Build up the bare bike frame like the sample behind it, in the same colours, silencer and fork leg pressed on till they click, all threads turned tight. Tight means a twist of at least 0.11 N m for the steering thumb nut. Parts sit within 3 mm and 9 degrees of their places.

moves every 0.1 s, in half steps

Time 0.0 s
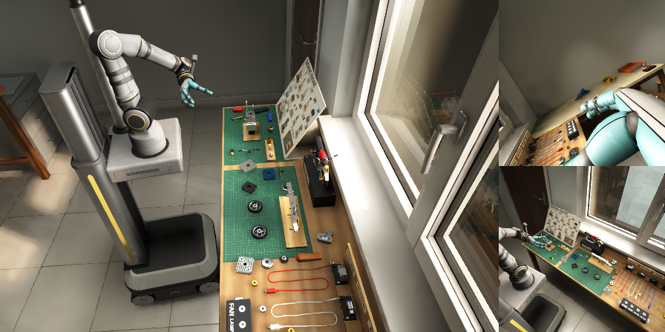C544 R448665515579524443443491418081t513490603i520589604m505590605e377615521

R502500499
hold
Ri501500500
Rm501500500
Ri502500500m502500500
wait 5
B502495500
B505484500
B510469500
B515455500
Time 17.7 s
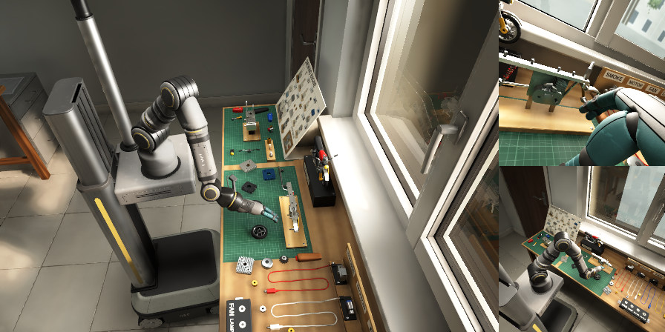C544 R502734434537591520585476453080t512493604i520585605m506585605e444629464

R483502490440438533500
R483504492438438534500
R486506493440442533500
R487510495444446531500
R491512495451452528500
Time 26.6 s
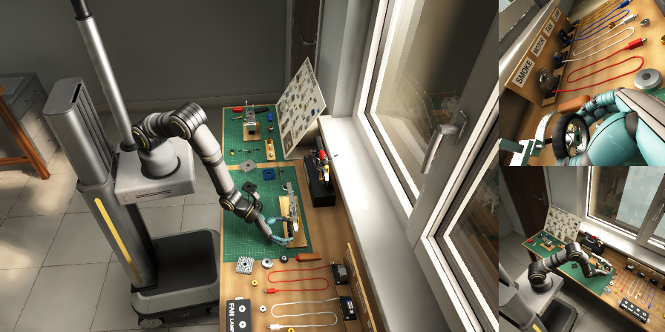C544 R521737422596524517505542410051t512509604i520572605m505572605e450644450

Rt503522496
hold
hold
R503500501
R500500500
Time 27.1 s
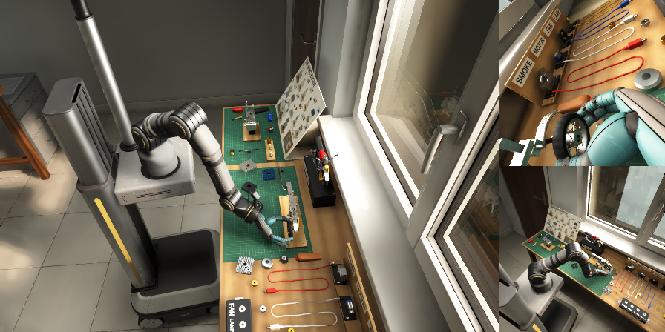C544 R521737422596524517505542410051t512509604i520572605m505572606e450644450

R498500501
R496500500
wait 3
R500498500
hold
Rt503522497i499489499
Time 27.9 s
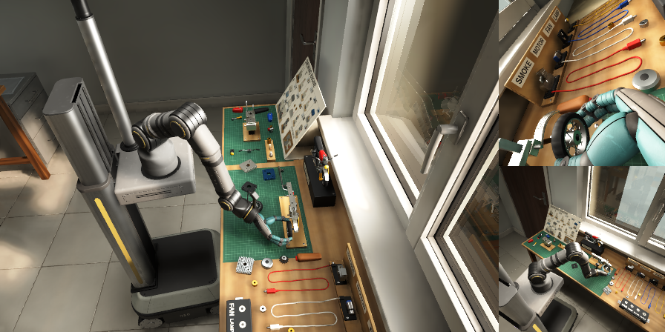C544 R521737422596524517505542410051t513509604i520572605m505572606e449644450

R503498501500500509500
R504498500499500518500
R505500498
hold
R503498497
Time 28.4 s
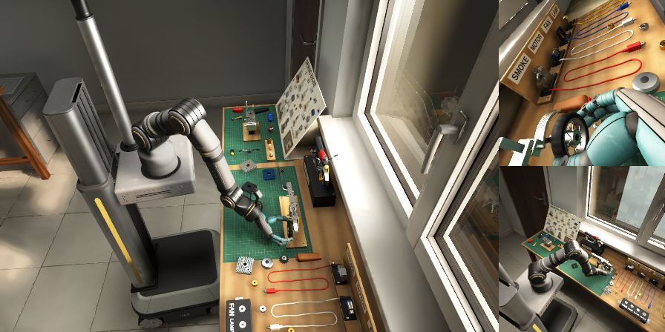C544 R521737422593532517502542409051t514509604i520572605m505571606e449641452

R504496498
R503496503
R502500505
R502504505
R501506502501500502500t500522496
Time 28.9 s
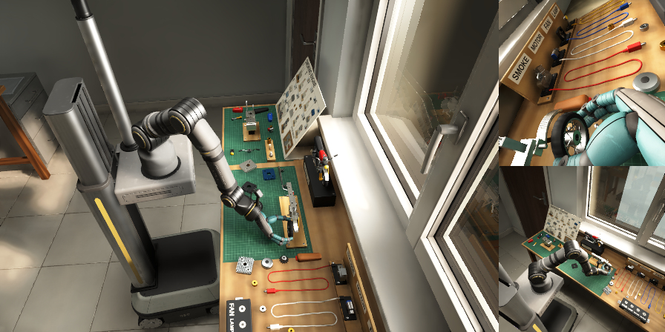C544 R521737422593532517502542409051t514509605i520572605m505572606e449641453

R501504497
R502502495
R505500498
R506500499
R505500502
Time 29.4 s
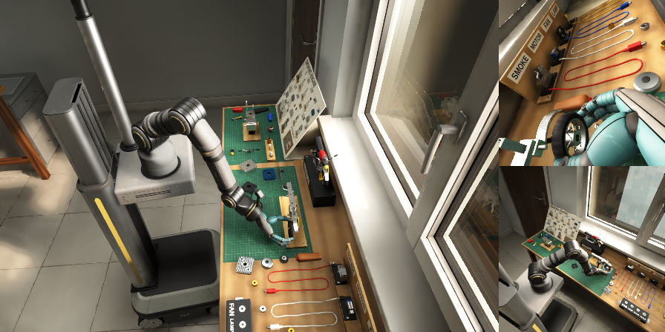C544 R522737422593532517502543410051t513508604i520572605m505571606e449641452

hold
R503500501
hold
hold
R504500500
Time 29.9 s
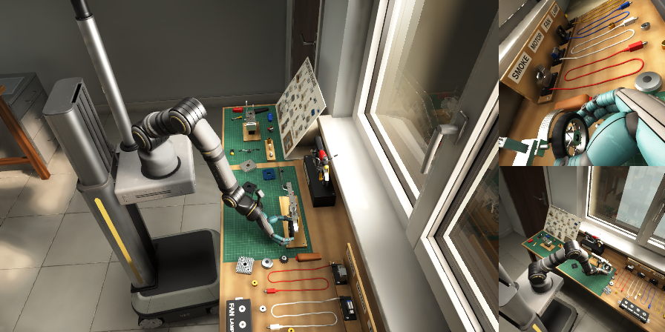C544 R522737422593532517501543410051t513508604i520572605m505571606e449641453

R509500500
R512500501
R514500502
R514500502
R513500501
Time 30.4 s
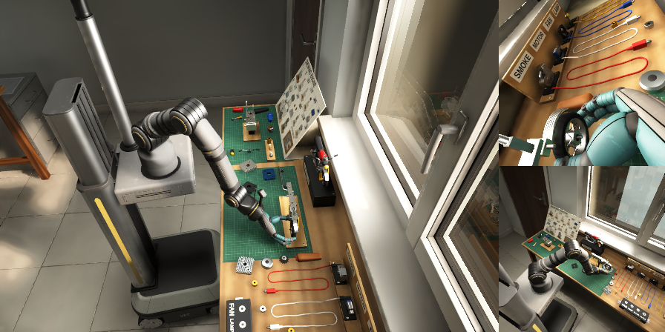C544 R524737422593532517501543410051t513509604i520572605m505572606e450642453

R509500500
hold
R504500500
hold
hold
Rt500517498i500492500m500493499
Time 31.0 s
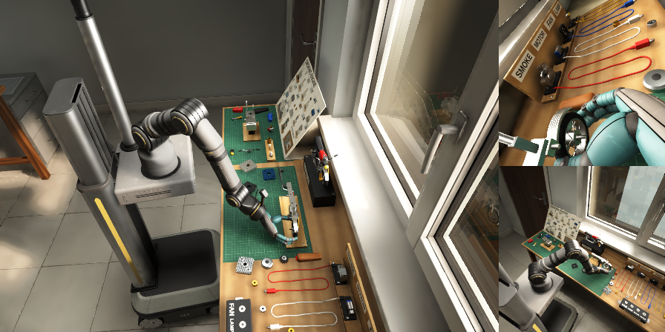C544 R525737422593532517501543410051t513509604i520572605m505572606e450642453

Rt500506500i500497500m500497500
Rt500499500i500501500m500501500
Rt500499500i500501500m500501500
Rt500498500i500502500m500502500
Rt500498500i500502500m500502500
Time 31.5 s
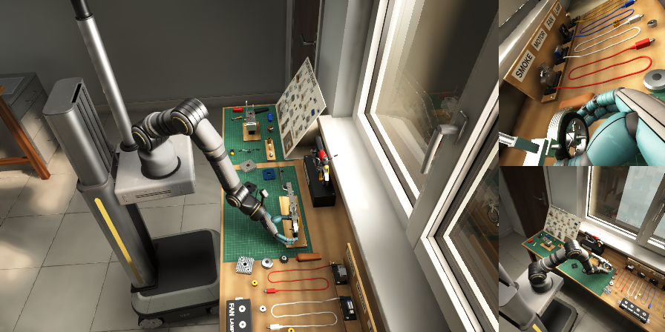C544 R525737422593532517501543410055t513506604i520574605m505574606e450642453

Rt501493500i500506500m500506500
R500500500t500494500
Ri500502500m500503499
Rm500500499
Rt500495500
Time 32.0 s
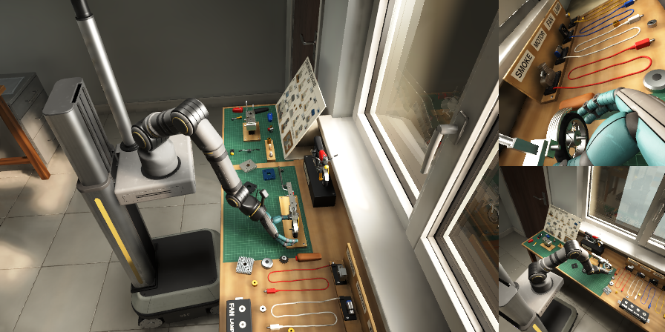C544 R525737422593532517501543410062t513504605i520578605m505578605e450642453

R495498502
R487498501t500494499
R478496499
R470494496t500500499
R476494495t500502500
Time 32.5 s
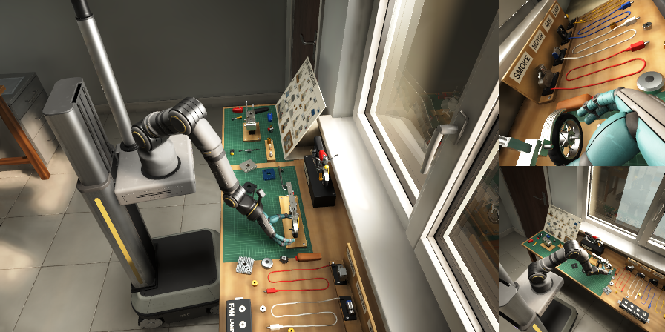C544 R522736422593532517501543410067t513499604i520578605m505578605e449641453

hold
R497500499
hold
R500500500
R497498499
R481496497
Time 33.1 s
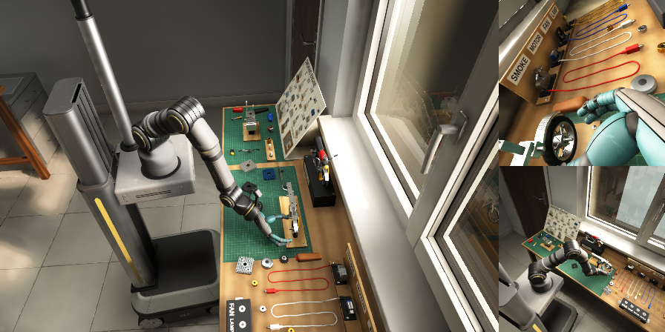C544 R520736422593532517501543410065t513501604i520578605m505578605e448640452

R465494496
R468494497
hold
R496498500
hold
hold
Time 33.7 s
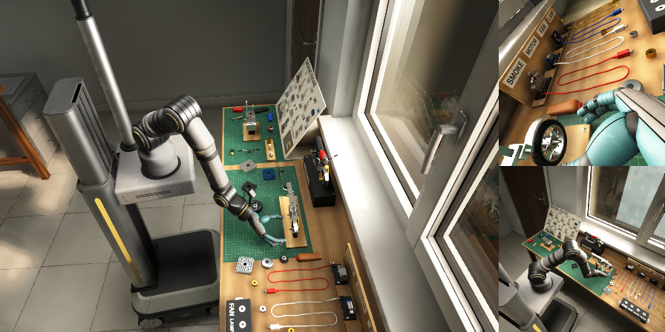C544 R516735421593532517501543410065t513501604i520578605m505578605e446638452

B501504500
B502516500
B504529500
B505535500
B504529500
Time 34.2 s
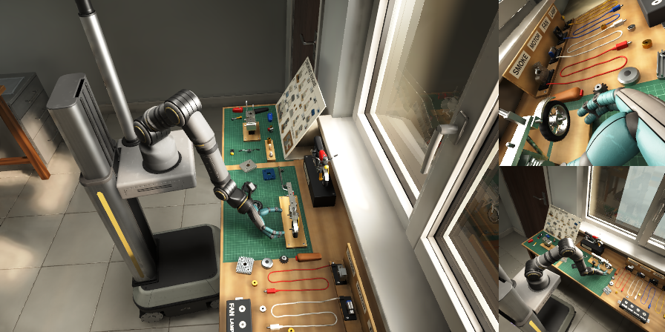C544 R515735431593532517502543410065t513501604i520578605m505578605e445638461

hold
hold
R501502493500500500500
hold
hold
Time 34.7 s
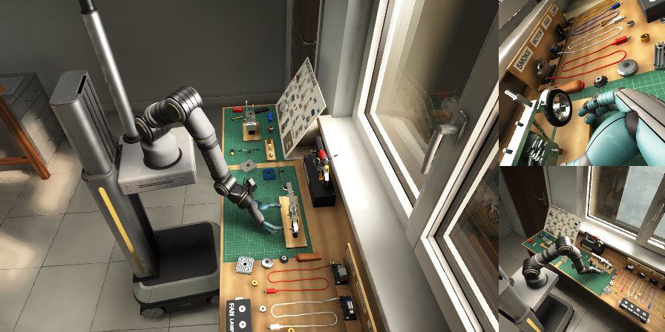C544 R515735434593532517501542409065t513501604i520578605m505578605e445639465

hold
hold
R500496500496494502500t500498500i500502500m500502500
R499492503492488506500t500493500i500507500m500508500
R495488504485480511500t500493500
